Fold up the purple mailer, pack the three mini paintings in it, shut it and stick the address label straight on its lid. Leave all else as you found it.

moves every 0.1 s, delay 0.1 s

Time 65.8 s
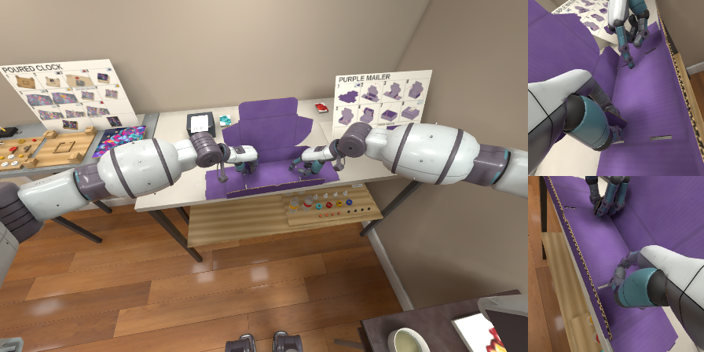C553 R547661372507600494423509563000t544596617i536644646m507550581e648572291 L484660378504598520417514447000t520452652i529434655m506434655e366590292 E496553

R502509482i506483506 L504505489
R502509482496499495500i507486505 L503505490
R504507484497498496500i507485505 L503506490499501499500
R514496493500494500500i506485505e509489491 L502508493
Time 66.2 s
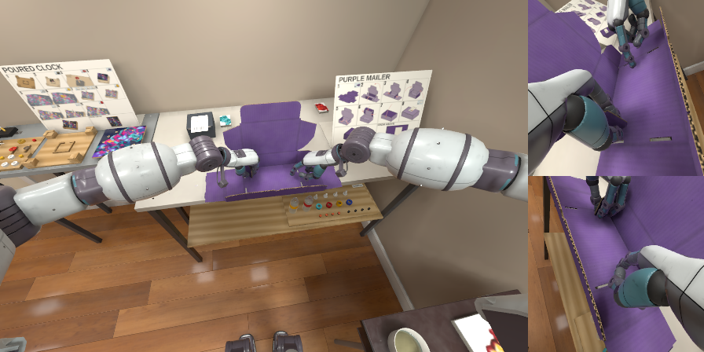C553 R548660367506600494424509564000t544596617i539641647m507550581e651571287 L485660373504598520416514448000t520452652i529434655m506433655e365591290 E496553

R526485503503491505500i504484505e515481483 L501511497
R537485511504490509500i500492503
R543497512505491510500i496506499
R546506513505492510500i496511497
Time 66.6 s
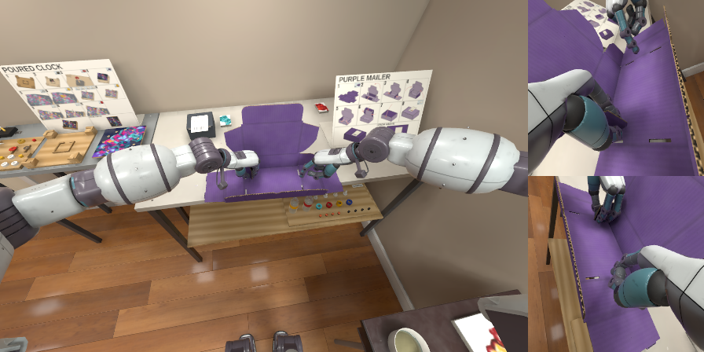C553 R557656367499600500417499556000t544596617i545625653m507550581e657566279 L485660372505598520416515448000t519451652i529434655m506433655e365591290 E496553

R545506514505492510500i496510497
R541506516506492510500
R533508522505490510500
R522509529504487510500
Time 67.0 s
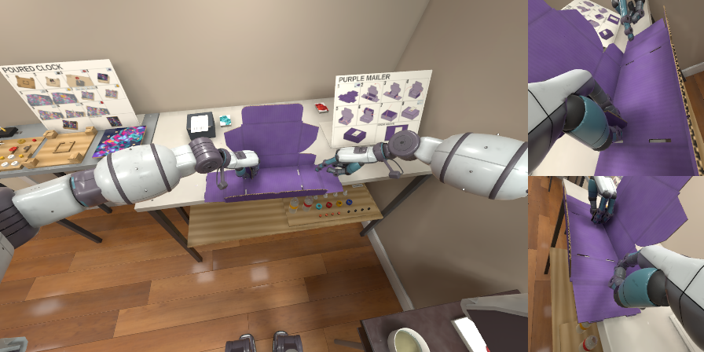C553 R575657373484598507413482545000t544596617i540635650m507550581e660567271 L485660372505598520416515448000t519451652i529434655m506433655e365591290 E496553

R509509536503484509500e477528530
R499510540502483507500
R493509542501482506500
R491509541500482505500
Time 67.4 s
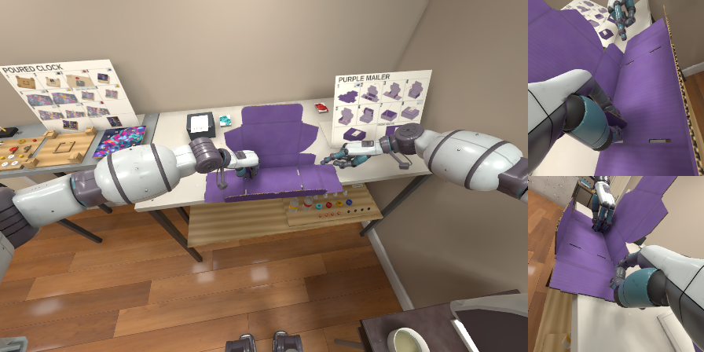C553 R580661387469595507408468524000t544596617i540636650m507550581e652578281 L485660372505598520416514448000t519451652i529434655m506433655e365591290 E496553

R491508540501483505500
R490508537501484504500e443514555
R492506526500489502500e455506542
R495502513500495500500e478500521
